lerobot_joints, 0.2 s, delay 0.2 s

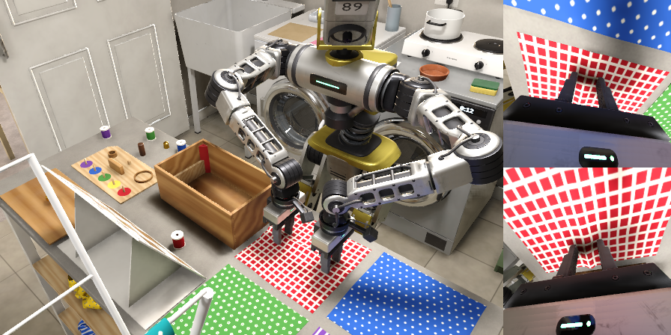R joints 97 -7 -115 77 103 -70 -10, 407 82 15, 0 -6 -100, 100 0 0, 36. L joints 101 52 -120 111 89 -68 -32, 406 231 15, 0 0 -100, 100 0 0, 36. Torso joints 394. Base. Camera 1049 610 852, -57 -56 -59, -67 74 -5
{"right_j1.pos": 96.7, "right_j2.pos": -7.5, "right_j3.pos": -115.2, "right_j4.pos": 76.8, "right_j5.pos": 102.9, "right_j6.pos": -69.6, "right_j7.pos": -10.0, "right_grip.pos": 33, "left_j1.pos": 100.6, "left_j2.pos": 51.6, "left_j3.pos": -119.9, "left_j4.pos": 110.6, "left_j5.pos": 88.6, "left_j6.pos": -67.7, "left_j7.pos": -32.1, "left_grip.pos": 33, "t1.pos": 394.2, "forward.pos": 0.0, "left.pos": 0.0, "turn_left.pos": 0.0}

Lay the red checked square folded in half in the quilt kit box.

{"right_j1.pos": 97.2, "right_j2.pos": -7.3, "right_j3.pos": -114.7, "right_j4.pos": 77.0, "right_j5.pos": 103.2, "right_j6.pos": -70.2, "right_j7.pos": -10.0, "right_grip.pos": 33, "left_j1.pos": 101.1, "left_j2.pos": 51.8, "left_j3.pos": -119.5, "left_j4.pos": 110.8, "left_j5.pos": 89.0, "left_j6.pos": -68.3, "left_j7.pos": -32.3, "left_grip.pos": 33, "t1.pos": 394.3, "forward.pos": 0.0, "left.pos": 0.0, "turn_left.pos": 0.0}
